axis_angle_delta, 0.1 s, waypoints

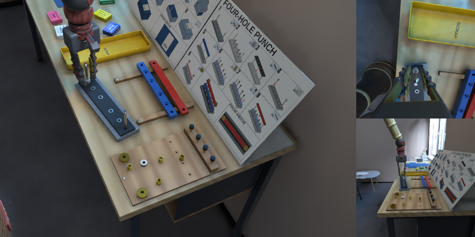R 528 442 47, 0 0 -100, 99 10 0, 27. Camera 264 -408 869, 39 52 -76, 85 -51 9

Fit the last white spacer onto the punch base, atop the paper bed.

position: 0.0 0.0 7.0; rotation: 0.39 -0.92 -0.04 0.5
